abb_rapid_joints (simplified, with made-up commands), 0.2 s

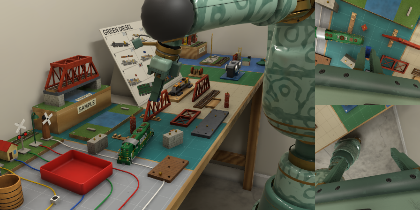R joints 23 128 -17 128 147 -85 46, 296 -415 293, 0 0 -100, 0 -100 0, 110. L joints 79 80 -89 140 90 -96 114, 349 329 117, 25 9 -97, 36 -93 0, 12. Torso joints 369. Base. Camera -243 1010 421, 61 -71 -34, -76 -65 0
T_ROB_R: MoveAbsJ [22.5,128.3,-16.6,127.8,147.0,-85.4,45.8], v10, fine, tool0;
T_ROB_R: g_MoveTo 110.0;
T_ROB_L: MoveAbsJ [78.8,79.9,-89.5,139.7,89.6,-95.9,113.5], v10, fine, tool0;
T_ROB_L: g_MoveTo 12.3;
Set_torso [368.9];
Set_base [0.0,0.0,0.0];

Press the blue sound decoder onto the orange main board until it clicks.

T_ROB_R: MoveAbsJ [22.6,128.2,-16.6,127.8,147.0,-85.4,45.7], v10, fine, tool0;
T_ROB_L: MoveAbsJ [78.9,70.2,-87.9,136.6,90.3,-94.9,101.0], v400, fine, tool0;
T_ROB_L: g_MoveTo 0.0;
Set_base [0.1,0.0,0.0];
